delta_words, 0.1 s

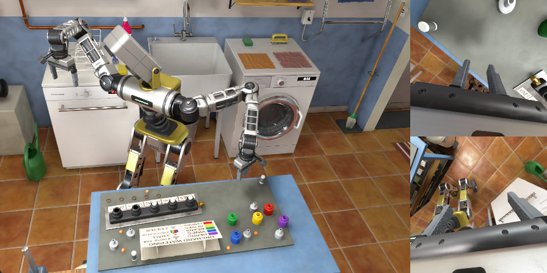R -566 898 1382, 0 100 0, -90 0 44, 110. L 269 1194 1130, 0 100 0, -72 0 -69, 35. Base. Camera 1316, 5 65 76, 100 -8 0

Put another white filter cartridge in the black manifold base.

R right 0 L right 47 down 4 away 25 ccw 2 B500500500
